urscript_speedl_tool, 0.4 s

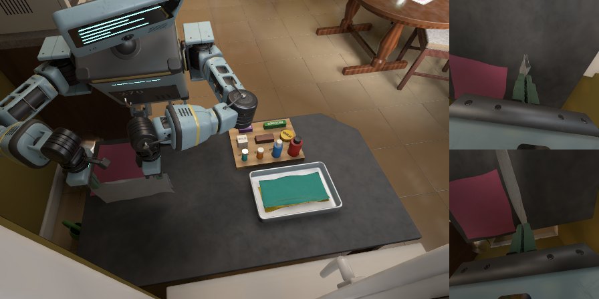R -428 736 393, -1 100 0, 15 0 -99, 3. L -225 736 427, 0 100 -1, 16 -1 -99, 3. Base. Camera 925, -1 81 58, 100 1 0

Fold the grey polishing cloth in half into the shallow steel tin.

speedl(in_tool([0.006, -0.007, -0.002, 0.00, 0.00, 0.00]), a=5) # right
rq_move(247) # right
speedl(in_tool([0.004, -0.007, -0.003, 0.00, 0.00, 0.00]), a=5) # left
rq_move(248) # left
set_base([0.000, 0.000, 0.000])
